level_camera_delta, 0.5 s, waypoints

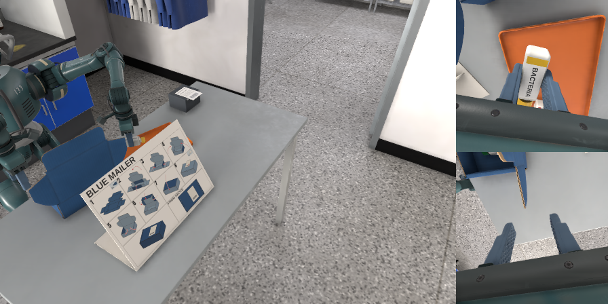R -606 708 691, -3 100 3, 81 5 -58, 51. L -387 849 1045, 0 100 0, -28 0 96, 28. Base. Camera 964, 0 66 76, 100 0 0

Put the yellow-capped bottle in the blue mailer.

R500500500 L389491405500564501484 B500500500
